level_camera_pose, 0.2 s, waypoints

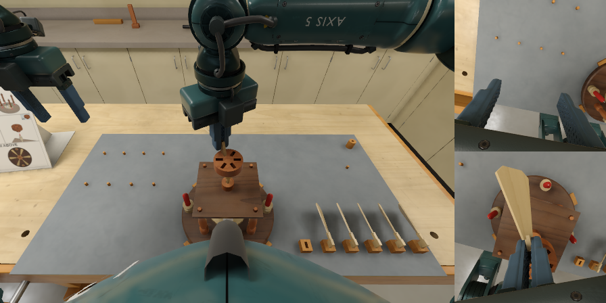R -13 261 269, -2 100 5, 87 -1 50, 5. L -329 232 315, 0 100 0, 100 0 -1, 70. Base. Head 0 47. Camera 522, 0 73 68, 100 0 0
R497565317498600505587499550005 L418558329500600500600500499070 B500500500 E500500

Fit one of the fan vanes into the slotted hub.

R497565317493599512587500550000
